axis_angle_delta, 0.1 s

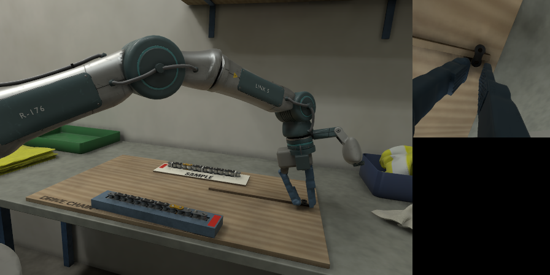R 455 -666 36, -5 -24 -97, -15 -96 25, 18. Base. Camera -247 -481 345, 97 13 -22, 14 -99 5

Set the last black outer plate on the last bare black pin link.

position: 0.0 0.0 -0.9
